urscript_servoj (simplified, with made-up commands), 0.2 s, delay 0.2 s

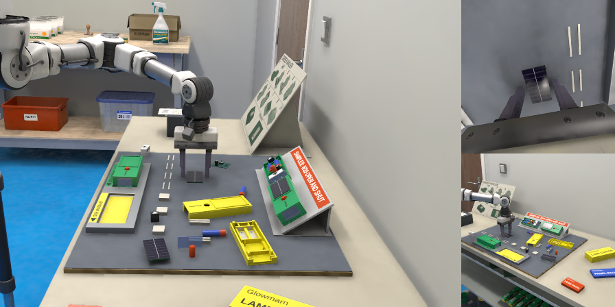R joints -65 90 99 113 93 82 41, 689 69 848, 0 0 -100, -100 -1 0, 53. Torso joints 648. Base. Camera 695 -1172 1346, 6 94 -33, 100 -5 5
servoj([-1.1312, 1.5712, 1.7219, 1.9690, 1.6318, 1.4324, 0.7214])
rq_move(132)
set_torso([0.648])
set_base([0.000, 0.000, 0.0000])

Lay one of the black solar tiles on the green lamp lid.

servoj([-1.1336, 1.5657, 1.7261, 1.9687, 1.6371, 1.4260, 0.7234])
